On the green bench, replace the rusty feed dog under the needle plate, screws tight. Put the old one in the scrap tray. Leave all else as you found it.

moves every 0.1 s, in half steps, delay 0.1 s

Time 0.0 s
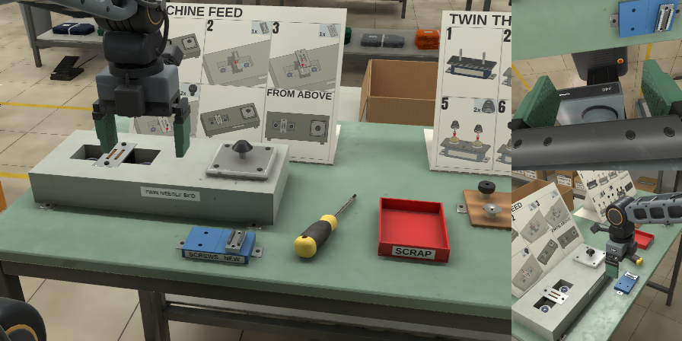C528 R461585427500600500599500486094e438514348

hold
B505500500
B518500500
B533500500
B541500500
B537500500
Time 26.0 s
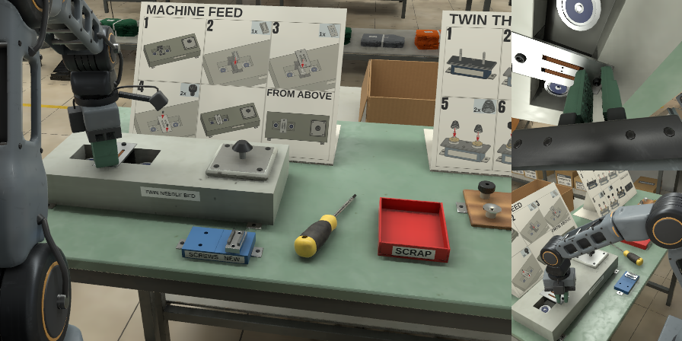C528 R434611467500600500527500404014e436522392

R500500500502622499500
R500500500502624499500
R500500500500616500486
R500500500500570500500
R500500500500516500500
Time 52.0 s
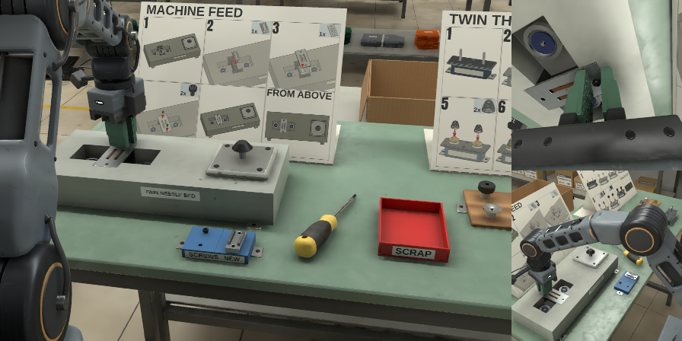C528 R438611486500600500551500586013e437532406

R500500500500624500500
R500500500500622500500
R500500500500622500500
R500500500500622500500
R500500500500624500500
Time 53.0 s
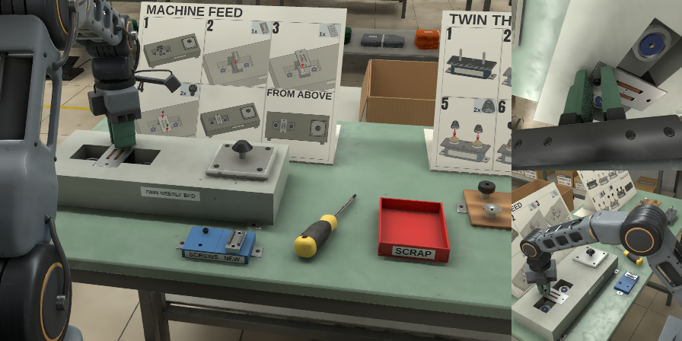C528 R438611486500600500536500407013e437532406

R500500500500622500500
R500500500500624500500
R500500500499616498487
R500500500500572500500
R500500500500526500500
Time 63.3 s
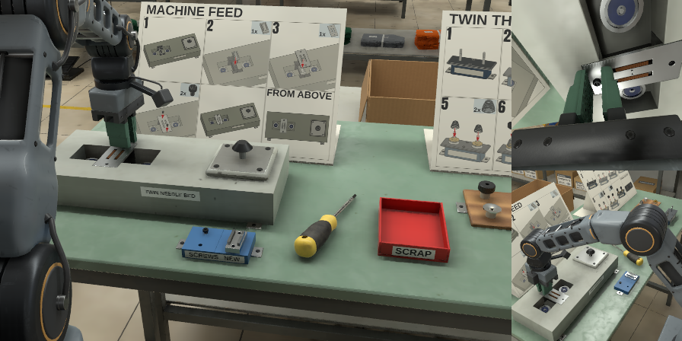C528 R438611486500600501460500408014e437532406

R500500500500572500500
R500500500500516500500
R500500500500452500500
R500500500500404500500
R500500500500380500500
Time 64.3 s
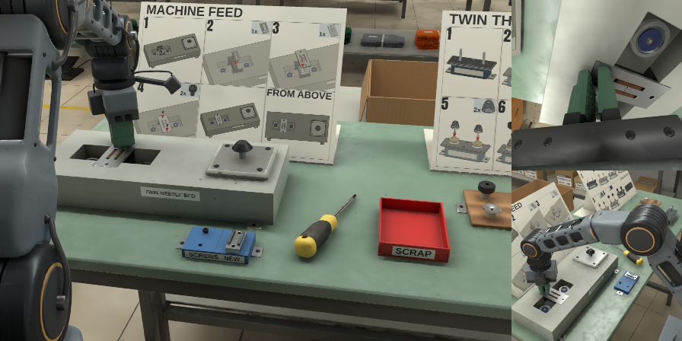C528 R438611485500600500549500413008e437532406

R501500502500376500500
R501500502501378502500
R501500502501378502500
R501500502500376500500
R500500503500376500500
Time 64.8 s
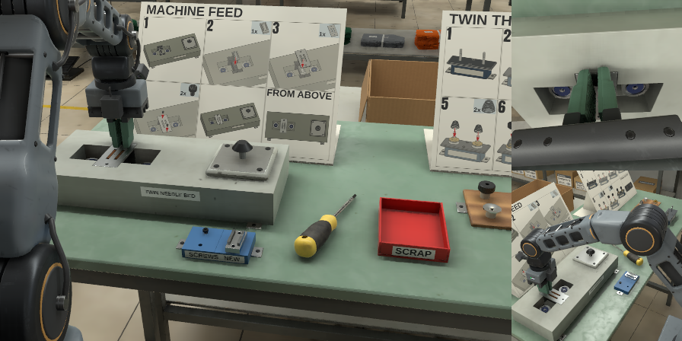C528 R438611485500600500600500505008e437532406

R500500503501376502500
R500500503501378502500
R498500501501376502500
R498500501500376500500
R498500501500378500500
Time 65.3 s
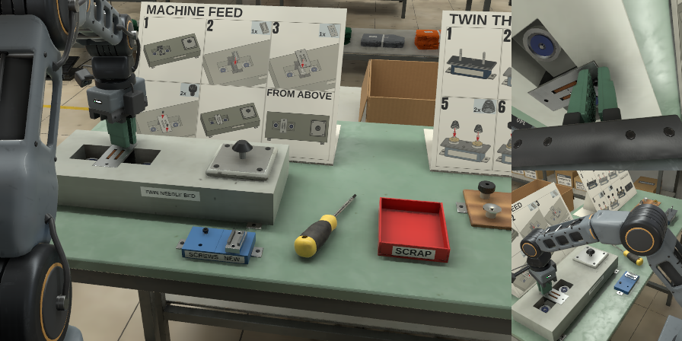C528 R438611485500600500539500592008e437532406

R498500501501376502500
R498500501501386502510
R500500500501430502506
R500500500500482500500
R500500500500546500500
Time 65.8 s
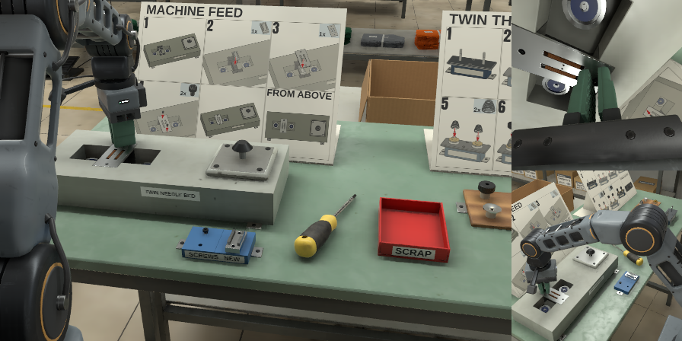C528 R438611486500600500455500589008e437532406

R500500500500596500500
R500500500500620500500
R500500500500622500500
R500500500500624500500
R500500500500624500500
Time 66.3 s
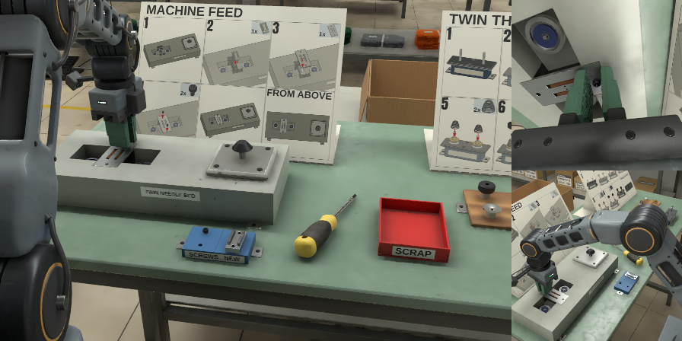C528 R438611486500600500542500591014e437532406

R500500500499622498500
R500500500499622498500
R500500500500622500500
R500500500500624500500
R500500500500624500500
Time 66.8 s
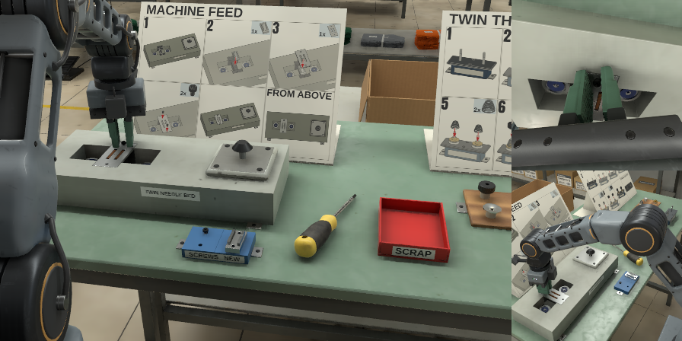C528 R438611486500600500600500503014e437532406

R500500500500624500500
R500500500500626500500
R500500500499624498500
R500500500499622498500
R500500500500624500500
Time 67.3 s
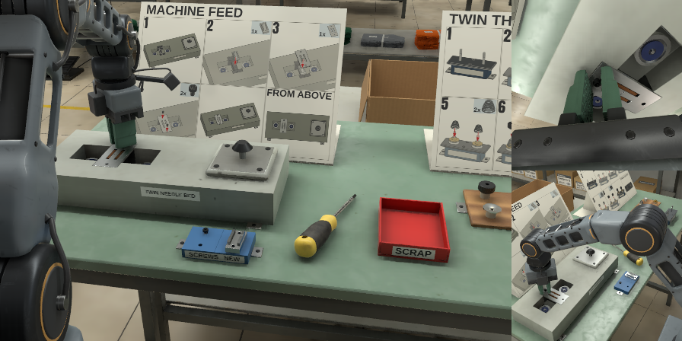C528 R438611486500600500547500412014e437532406

R500500500502624499500
R500500500502624499500
R500500500500622500500
R502500499500614500486
R500500500500572500500
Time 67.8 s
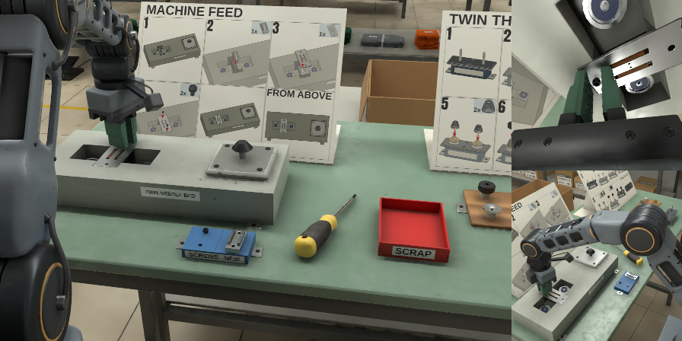C528 R438611486500600500442500418014e437532406

hold
hold
hold
hold
hold
hold
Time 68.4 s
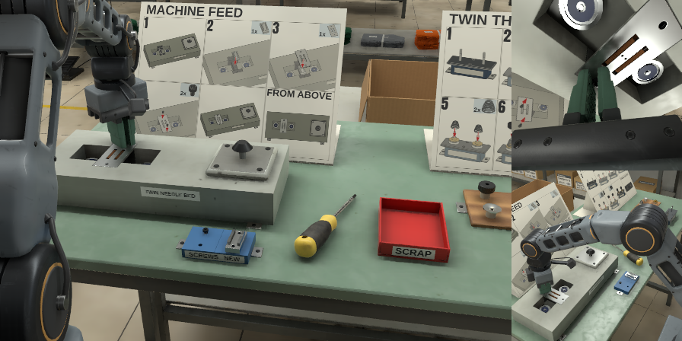C528 R438611486500600501426500432008e437532406

R502500499500450500500
R500500500500400500500
R500500500500378500500
R500500500500378500500
R501500502500376500500
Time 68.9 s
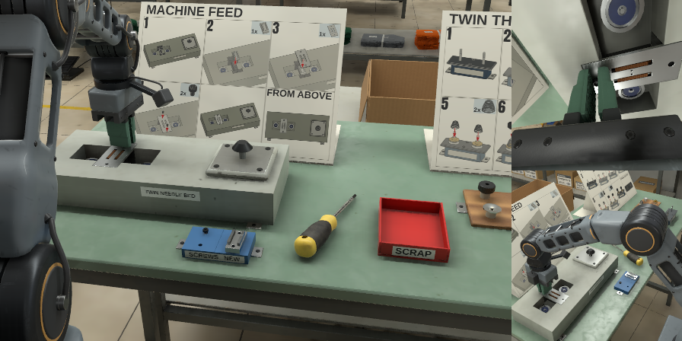C528 R438611486500600500485500401008e437532406

R501500502500378500500
R501500502500378500500
R500500500500378500500
R501500502500378500500
R501498502500386500500
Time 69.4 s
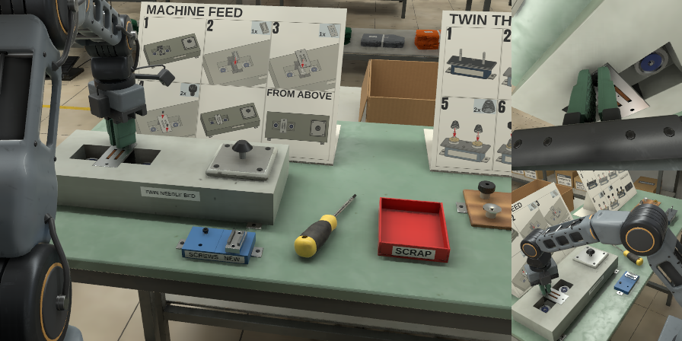C528 R438611485500600500581500442008e437532406

R501496502500426500500
R501494502500472500500
hold
hold
hold
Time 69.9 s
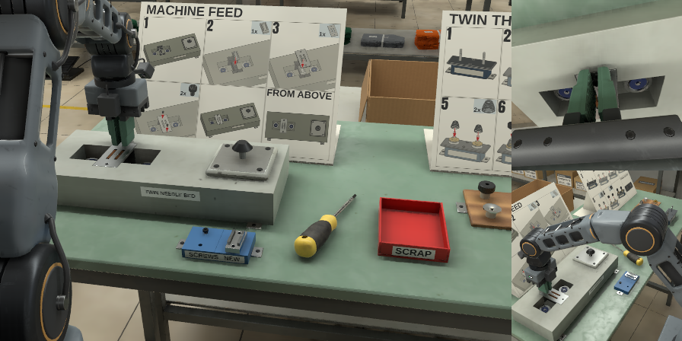C528 R438610486500600500598500482008e437532406

R502480496
R509464486
R528468457
R546488428
R554496412
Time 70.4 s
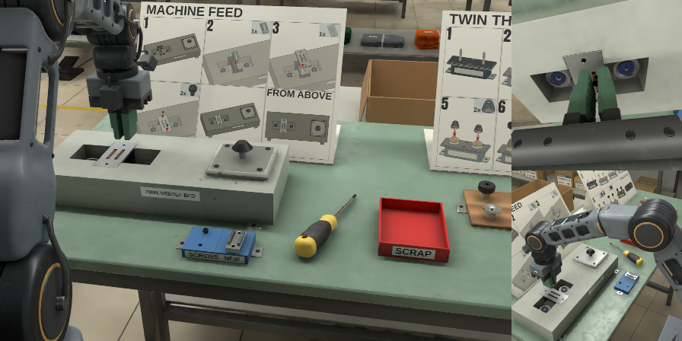C528 R442605480500600500598500482008e438528401

R556498408
R555500411
R557500410
R559498408
R557498410
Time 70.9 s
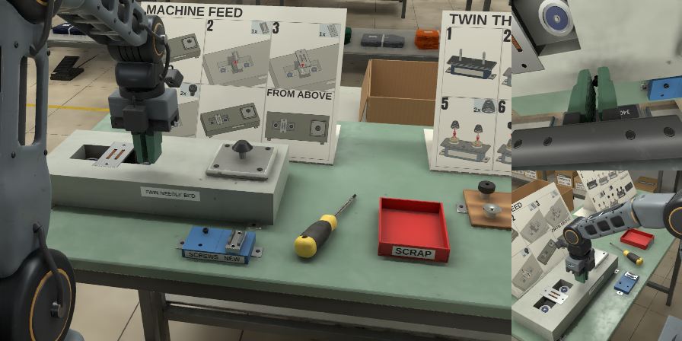C528 R457605456500600501598500482008e442519383

R559500408
R557500410
R557502410498500501500
R555504414
R547516430
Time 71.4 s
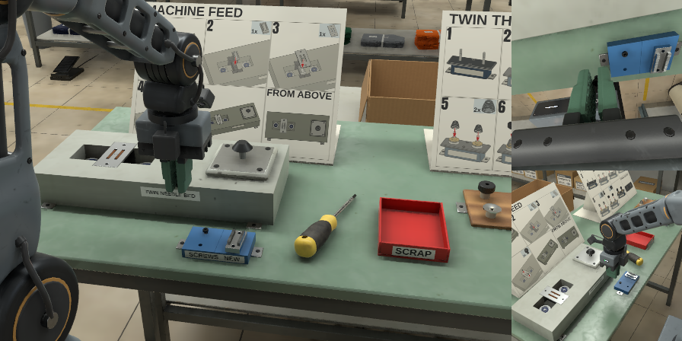C528 R472605432499600500598501482008e442514366

R533530448
R520542467
R511546484
R505546494
R502542499
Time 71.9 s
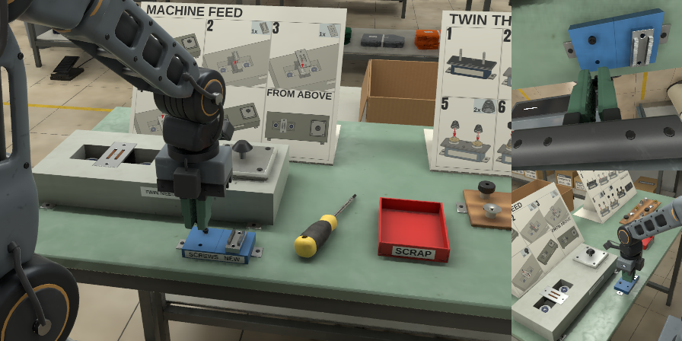C528 R478614422499600500598500482008e442514364

R500524500
R500508500
hold
R500500500
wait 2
R500502500
R500508500
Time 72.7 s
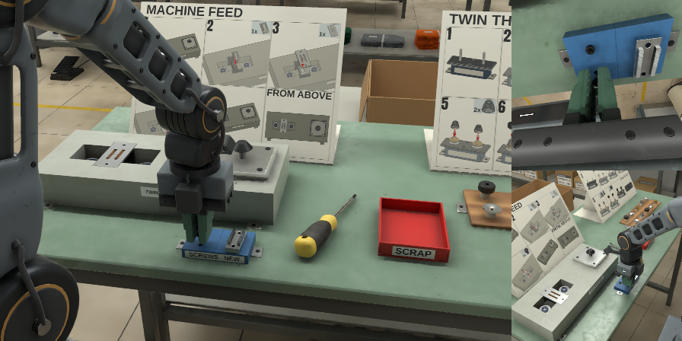C528 R478619422500600500598500482008e444515367

R500510500
R500510500
R500508500
R500506500
R500506500
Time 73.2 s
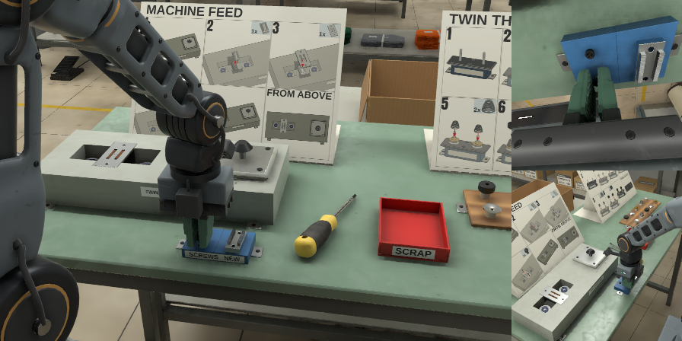C528 R478621422500600500598500482008e445515369

R500508500
R500508500
R500506500
R500500500
hold
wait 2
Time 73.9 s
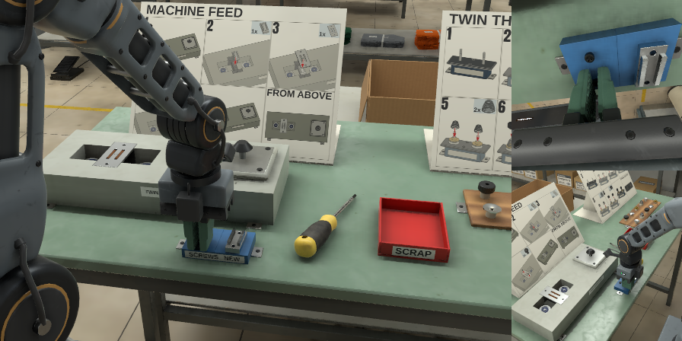C528 R479622422500600500598500482008e446515369

hold
hold
R500500500500500500510
R500500500500500500506
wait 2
R500494500
R500476500
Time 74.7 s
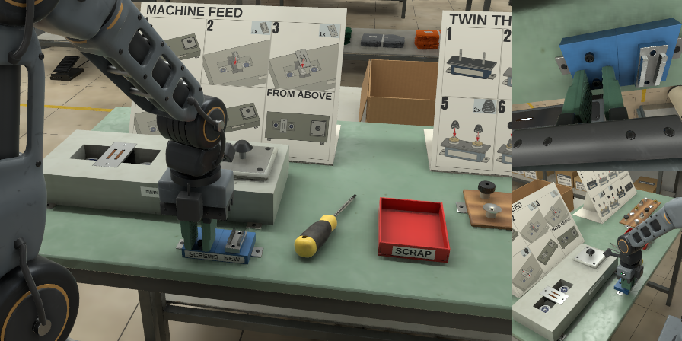C528 R478622422500600500598500482014e446515369

R498454501
R496434505
R488428517500500500540
R470440540500500500540
R452462563500500500540
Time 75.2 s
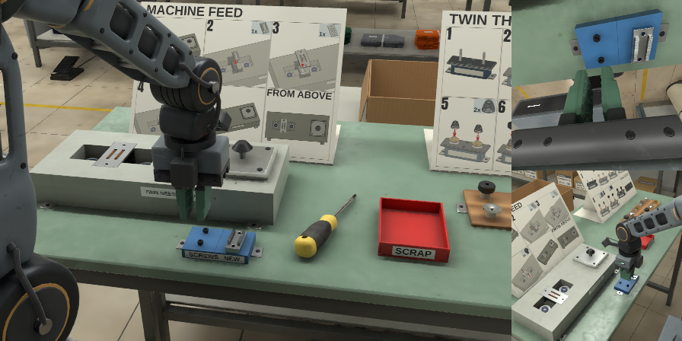C528 R477608424500600500598500482014e441514363

R442484579500500500540
R437496582500500500535
R435502584
R435502584
R435502584
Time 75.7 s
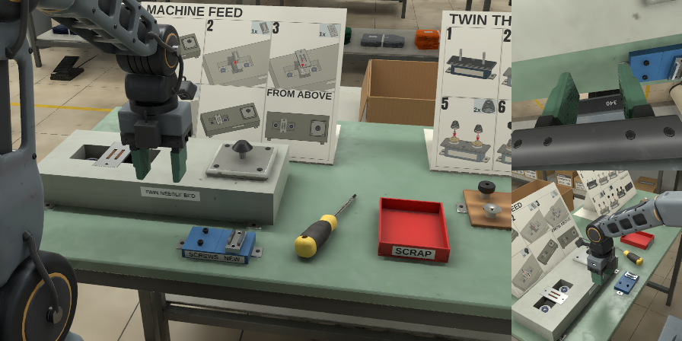C528 R461605445500600500598499482051e441515371

R434502585
R435502584
R437502585
R438502584
R442506576
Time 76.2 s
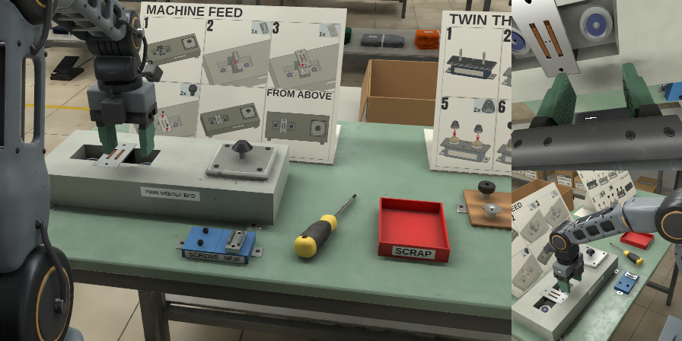C528 R444604466500600500598500482055e439520387

R458516551
R477522530
R492516513
hold
hold
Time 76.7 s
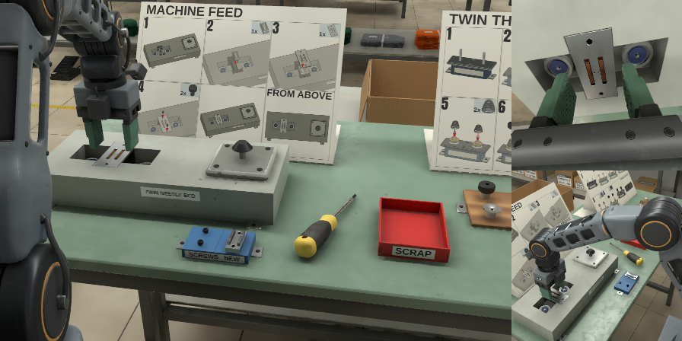C528 R436608476500600500598500482055e436526398

R499514498
R499528498
R499528498
R500516500
hold
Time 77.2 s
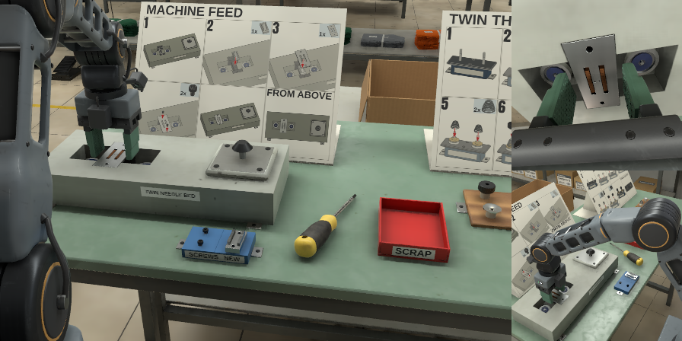C528 R436612476500600500598500482055e436527399

hold
R500500500500500500460
R500500500500500500460
R500500500500500500460
hold
R500500500500500500460
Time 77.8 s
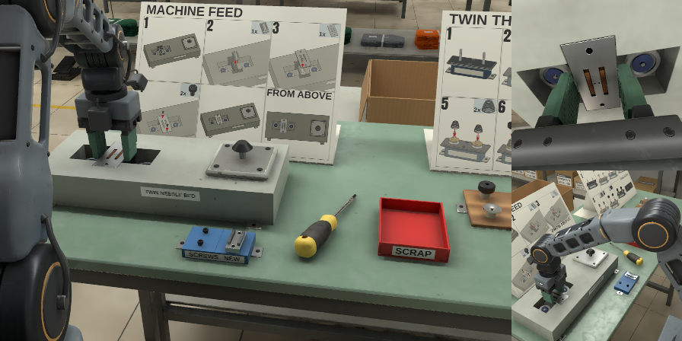C528 R436612476500600500598500482044e436527399

R500500500500500500490
R500498500500500500490
R500486500500500500490
R507474500
R534470495
R564474489
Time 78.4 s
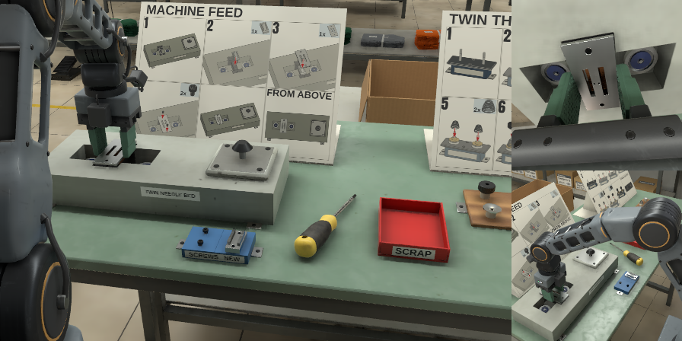C528 R436610476500600500598500482043e436526398

R590484483
R600494480
R598500481
R588504484
R562516489
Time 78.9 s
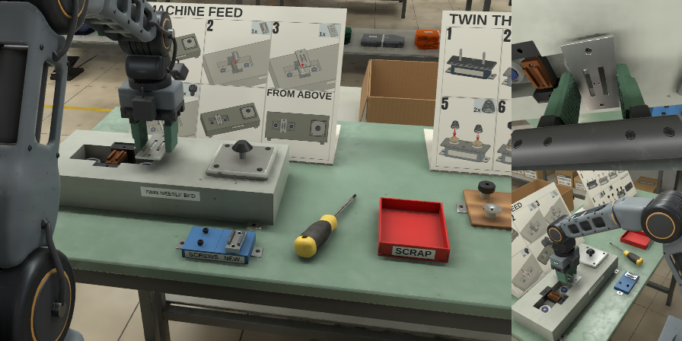C528 R458607472500600500598500482043e444525395

R532526493
R510524497
R503514500
hold
hold
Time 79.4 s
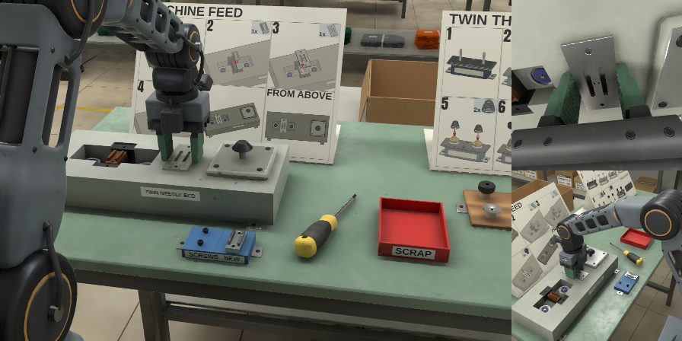C528 R467611470500600500598500482043e447526396

hold
R498500501500500500512
hold
hold
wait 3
R499490498
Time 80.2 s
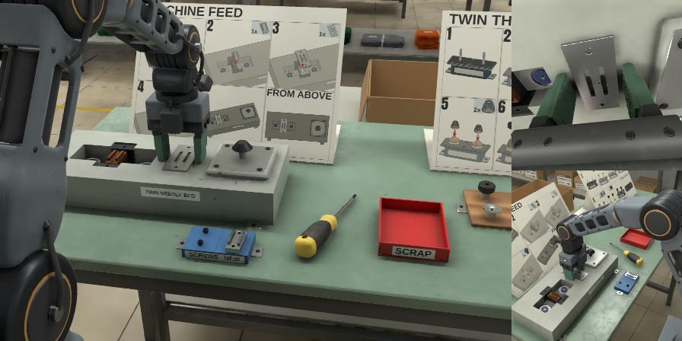C528 R467612471500600500598500482055e447526396

R499474498
R481464504500500500479
R451466512
R424478515
R412490516
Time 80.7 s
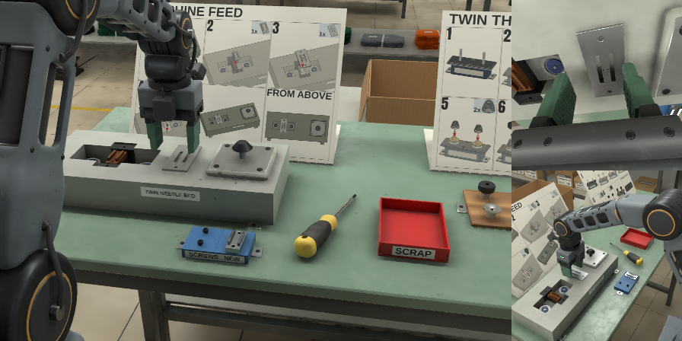C528 R462605472500600500598500482055e445524395

R406498518
R406500518
R421506515
R450518507
R478520504
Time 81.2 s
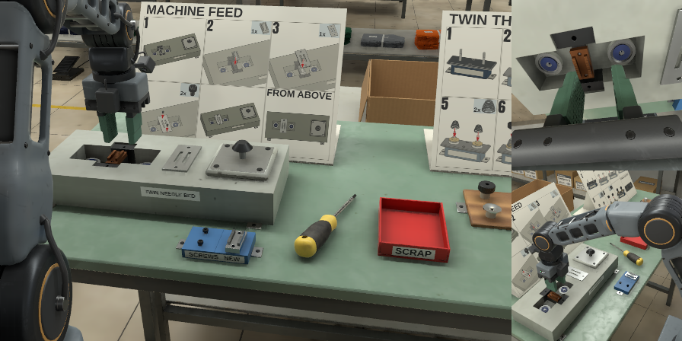C528 R439604476500600500598500482034e437525396

R493512500
hold
R500500500
hold
R500508500
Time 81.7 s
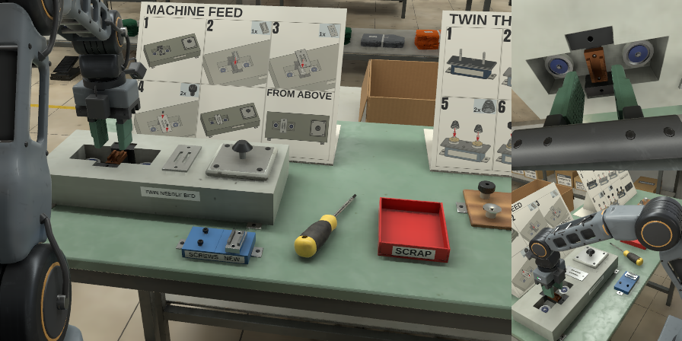C528 R436607476500600500598500482034e436526398

R500520500
R500528497
R502530499
R500524500
R500516500
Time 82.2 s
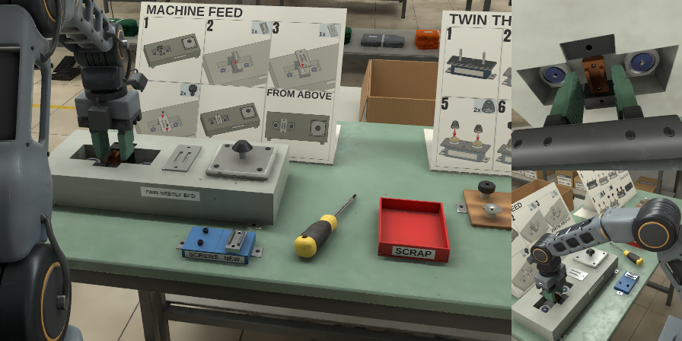C528 R436613476500600500598500482034e436527399

R500508500500500500466
hold
R500500500
hold
hold
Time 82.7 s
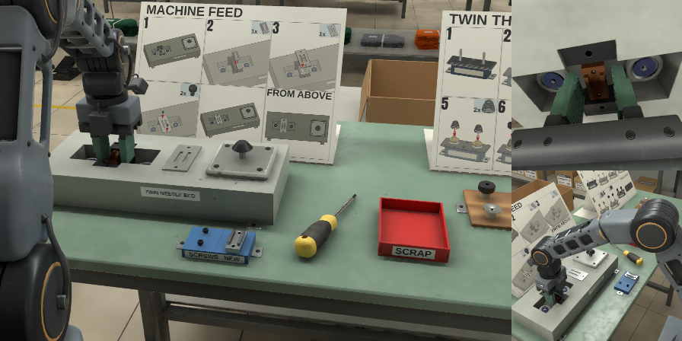C528 R436614476500600500598500482031e436528400

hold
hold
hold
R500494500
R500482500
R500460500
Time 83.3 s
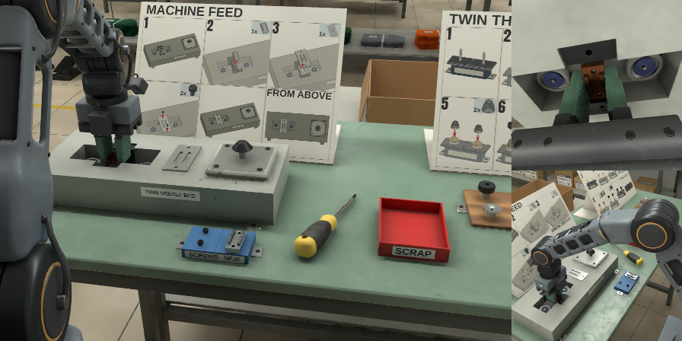C528 R436614476500600500598500482021e436527400

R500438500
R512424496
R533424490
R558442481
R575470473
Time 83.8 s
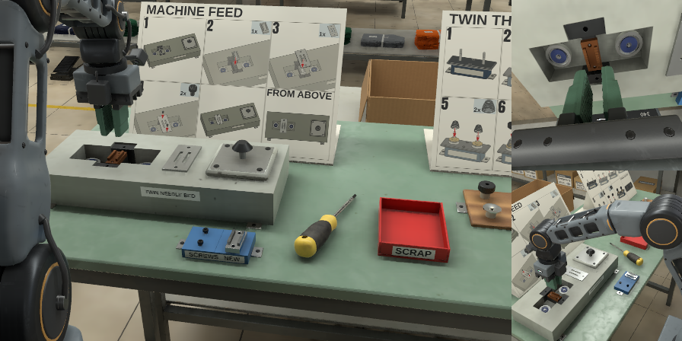C528 R439599475500600500598500482011e437524394

R553492480
hold
hold
R480510507500500500534
R462520513
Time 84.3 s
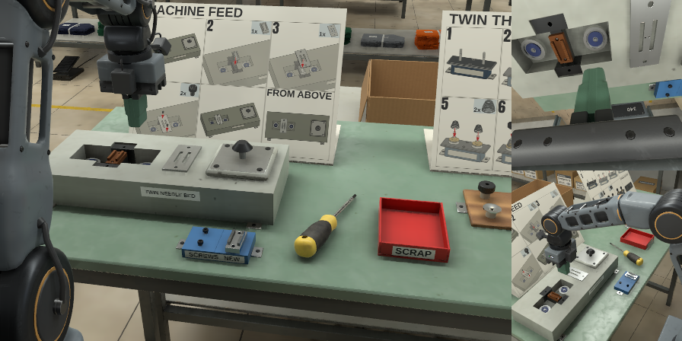C528 R449595471500600500598500482000e440522390

R443536520
R438544521
R456546515
R479540508
R494526502
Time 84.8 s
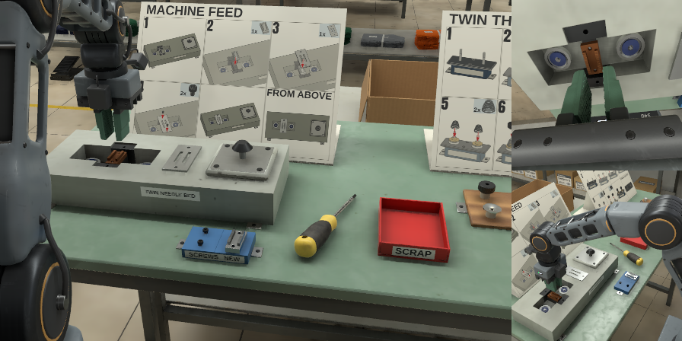C528 R437604476500600500598500482022e437525396

hold
hold
hold
R500512500
R502526499499500498500
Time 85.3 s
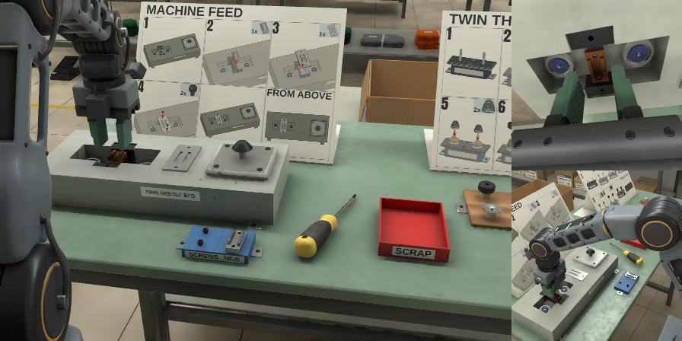C528 R436607476500600500598500482034e436526397

R502532499
R500528500
R499520498
R499512498500500500466
R500504500
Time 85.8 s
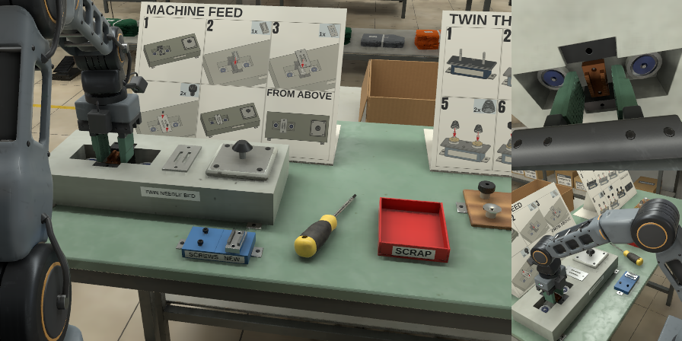C528 R436614476500600500598500482034e436527400

hold
hold
hold
hold
R500498500
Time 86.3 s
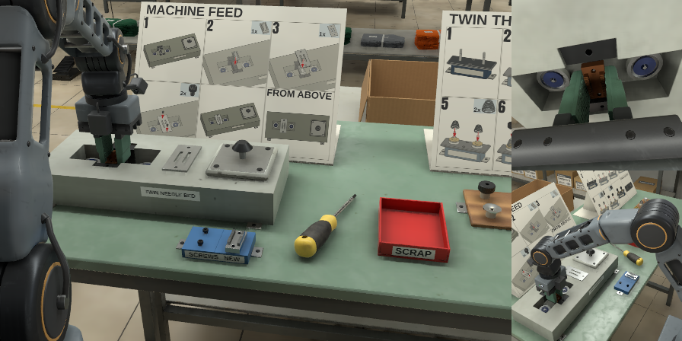C528 R436614476500600500598500482021e436527400

R500488500
R500472500
R500448500
R504430499
R522422493
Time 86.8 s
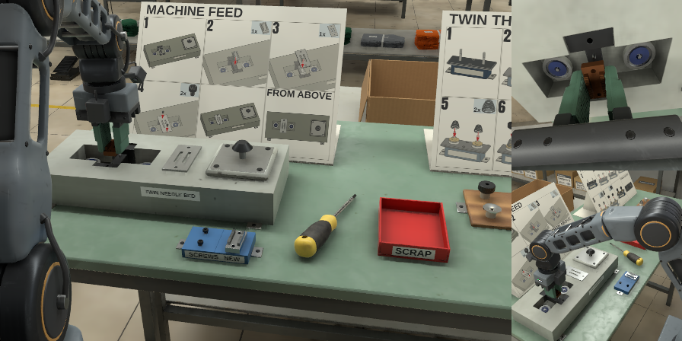C528 R436607476500600500598500482021e436526398

R544430485
R572454476
R593480467
R605496463
R607498462
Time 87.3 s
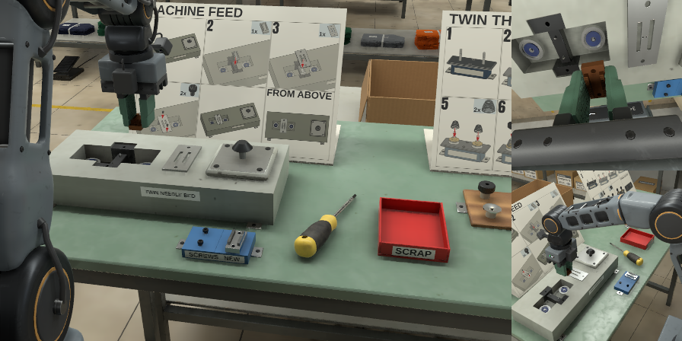C528 R453595470500600500598500482021e441522390

R605500463
R602500463500500500500
R605500463
R605500463
R605500463
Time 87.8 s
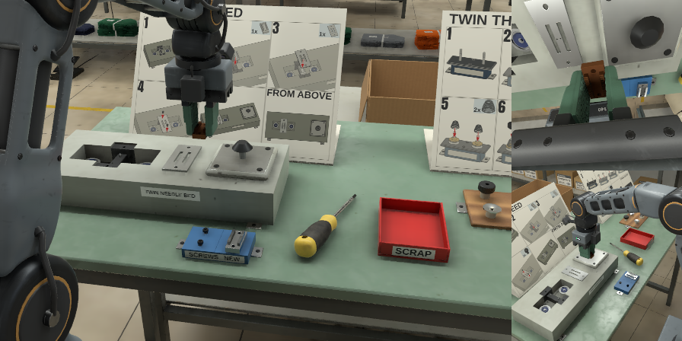C528 R480594461500600500598500482021e448520386

R605500463
R605500463
R605500463
R604500465
R605500463
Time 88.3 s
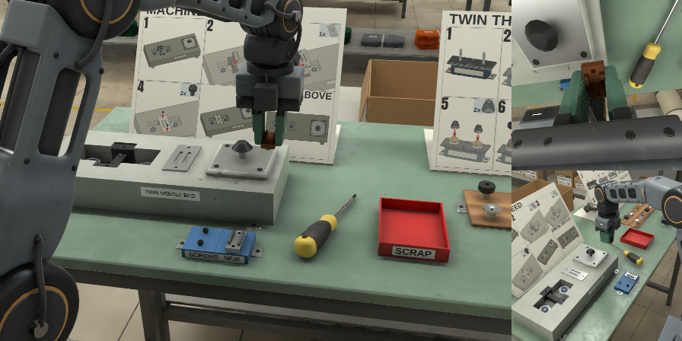C528 R508594451500600500598500482021e458522385

R604500465
R605500463
R605500463
R605500463
R605500463
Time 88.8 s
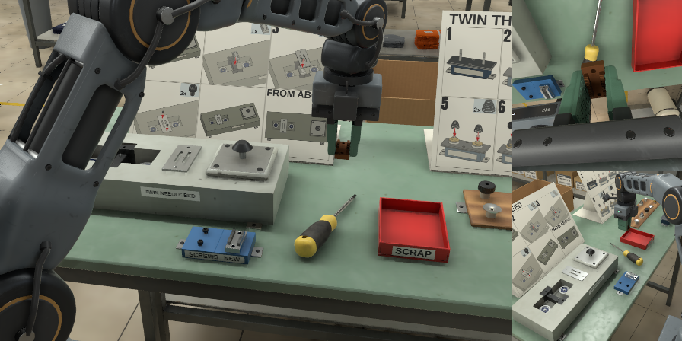C528 R535594441500600500598500482021e471528386

R604504465
R590516470
R574532475
R545548484
R521556492
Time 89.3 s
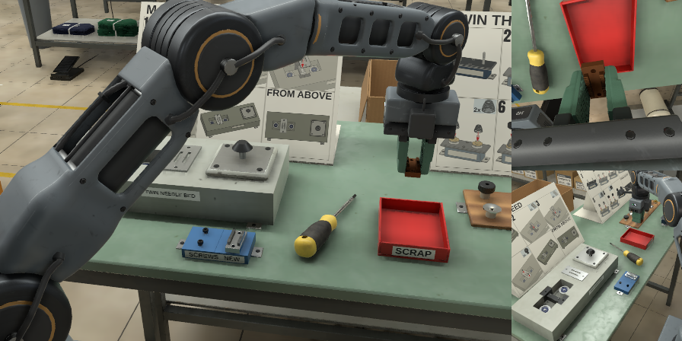C528 R558599433500600500598500482021e486540388

R506562498
R503562500
R500558500
R497548500
R497528500
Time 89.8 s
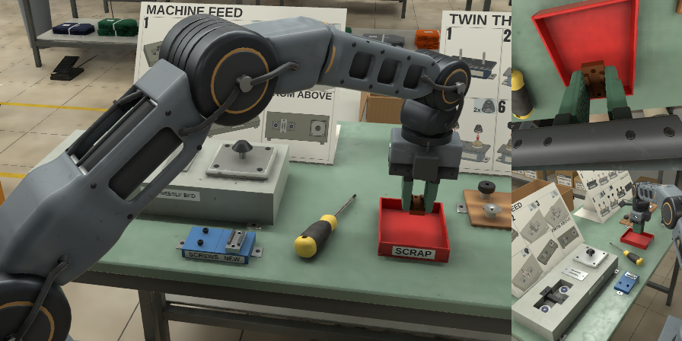C528 R560615433500600499598500482021e490545389

hold
R500500500
hold
hold
R500504500
R500508500
